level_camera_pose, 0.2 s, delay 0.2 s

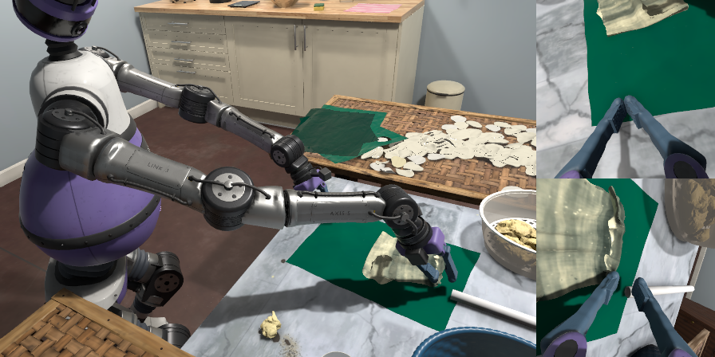R 327 649 633, 54 84 -4, 72 -49 -49, 22. L 126 670 884, 51 79 -34, -55 0 -84, 0. Camera 687, -3 52 85, 100 6 0
R582662408554584496572451451022 L531667471551579466445500416000

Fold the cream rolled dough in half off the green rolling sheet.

R579653414548588498580456459022 L531668471
